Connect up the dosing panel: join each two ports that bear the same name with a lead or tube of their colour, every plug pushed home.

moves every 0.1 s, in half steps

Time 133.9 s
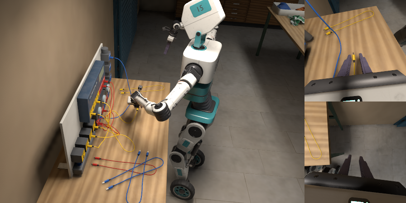C536 R553771799476597506526500597032e643712795 L500807652506576564600500491032e534733547

L487538513
L499534508
L501522503
L501510498
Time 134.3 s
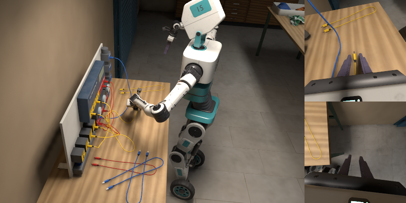C536 R553771799476597506526500597032e643712795 L500813654505576564600501491032e533737550

L500502500
L500500500
L500500500500500500468
hold
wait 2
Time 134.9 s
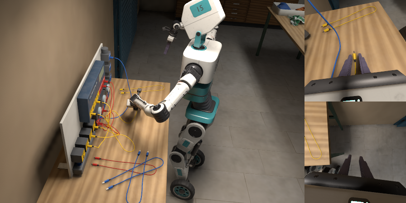C536 R553771799476597506526500597032e643712795 L500813654505577564600501491015e533738549

hold
hold
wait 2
L501490498
L500476494
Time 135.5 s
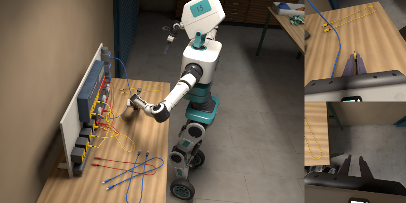C536 R553771799476597506526500597032e643712795 L500813654505577564600501491012e533737549

L494458487500496500500
L488442479500486500500
L478426470500472500500
L467418460500458500500
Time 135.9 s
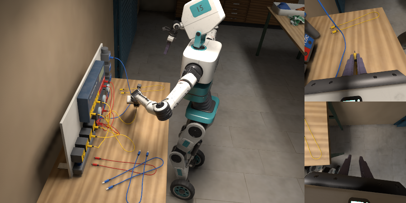C536 R552771799476597506526500597032e643712795 L497800649497577564600501503012e537729544

L455416451502446501500
L451416446503438499500
L446418440501434498500
L444422435501432498500
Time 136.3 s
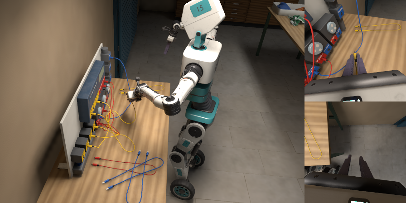C536 R553771799476597506526500597032e643712795 L486781637469576557589501547012e546713537

L443424430503432499500
L444426429502434501500
L442428426500434500500
L441432424501434498500
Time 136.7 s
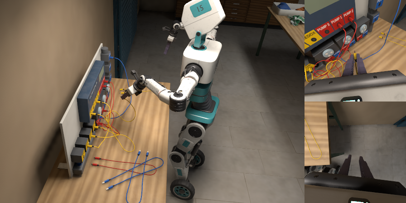C536 R553771799476597506526500597032e644712795 L474765621445576535555501584012e552707535

L439442423501436498500
L436450426500442500500
L434464446500454500500
L434478465500470500500
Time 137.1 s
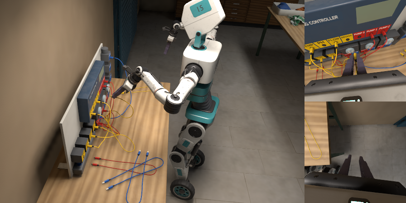C536 R553771799476597506526500597032e643712795 L460753606436577510515499599012e545713537

L440490484499484502500e454528523
L453498497
L472498503
L486500504
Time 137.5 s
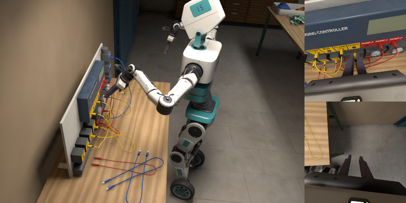C536 R552771799476597506526500597032e644712795 L450752604436576505508500600012e538717542

hold
hold
hold
L492504499
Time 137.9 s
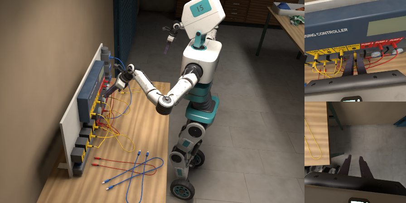C536 R553771799476597506526500597032e644712795 L449752604435576505508500600012e537718542

L484506499
L483504501
L485500501
L485498501
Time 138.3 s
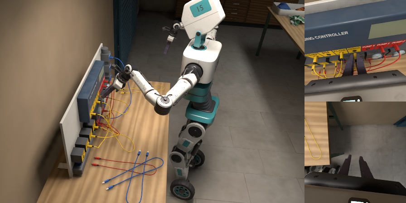C536 R553771799476597506526500597032e644712795 L445753604435576505508500600012e535719543

L484500503
L489500503
hold
hold
hold
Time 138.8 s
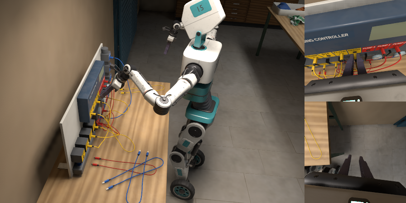C536 R553771799476597506526500597032e644712795 L444753604436576505508500600012e534720544

L489500503
L480498502501500504500
L474496502500500506500
L470496501501500509500
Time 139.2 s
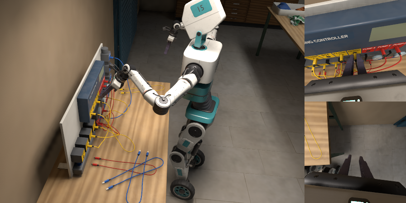C536 R553771799476597506526500597032e644712795 L443753604436576505508500600012e533721545

L471496499503500511500
L479498499503500511500
L483498501500500506500
L487500500499500502500
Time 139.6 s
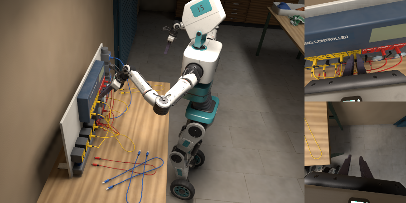C536 R553771799476597506526500597032e644712795 L442753604435576505508500600011e533721545

L494500500500500500500
L497502501500500500500
L499502502
L499502502500500500500
hold
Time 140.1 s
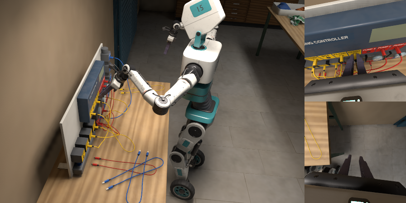C536 R553771799476597506526500597032e643712795 L442753604435576505508501600012e533721545

hold
L499500502500500500520
L501498503
L501496503
L506494502
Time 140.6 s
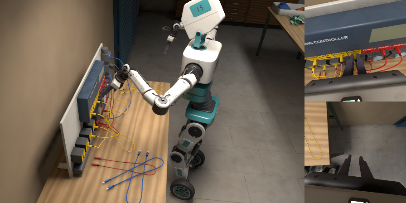C536 R552771799476597506526500597032e643712795 L442752604435576504508501600012e532721545

L519488500
L534484494
L551478492500502500500
L565478488499506496500
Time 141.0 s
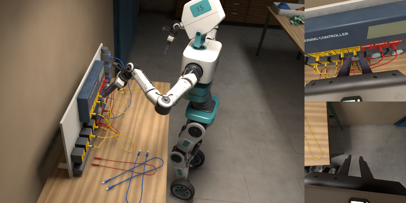C536 R553771799476597506526500597032e644712795 L448750604435576505508501600032e537717542

L571492475497516489500
L574512461496526480500
L571534444493536470500
L570550430490544465500e572456480
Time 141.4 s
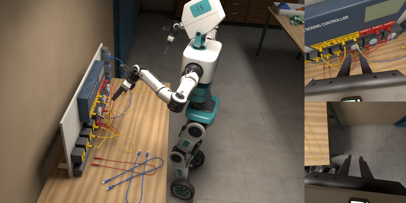C536 R553771799476597506526500597032e644712795 L466751595448584513527502596032e554706534

L568560423489550469500e566466486
L566562421489554475500
L568564417490556486500
L566564416494558494500
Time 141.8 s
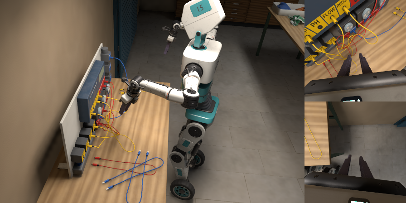C536 R552771799476597506526500597032e644712795 L481765578471593522562501578032e569698532

L566564415497558497500
L566566415498558499500
L566566416501558503500
L565564418506558502500
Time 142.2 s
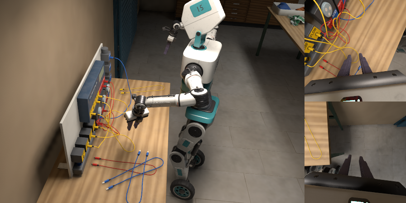C536 R553771799476597506526500597032e644712795 L496779559483593532590500545032e579697532

L564562422513558504500
L563562426523556506500
L561560432530552504500
L555556442531548502500
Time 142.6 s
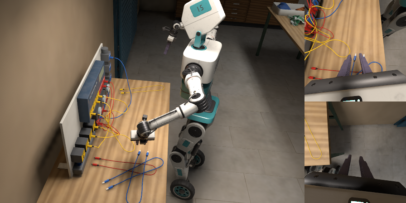C536 R553771799476597506526500597032e644712795 L510793543498585552600500505032e576705530

L544548462525538500500
L534540482517526499500
L520534503507514498500
L511528516
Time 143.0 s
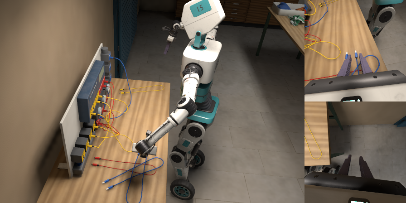C536 R553771799476597506526500597032e644712795 L517802538510576564599501484032e564711531

L505520516
L503512509
L501504504500500500500
hold
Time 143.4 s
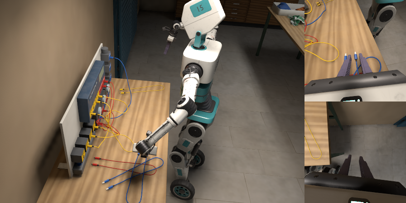C536 R553771799476597506526500597032e644712795 L518805541510577564599500484032e564711531

L500500500
hold
L500502500
L501510504
L501522511
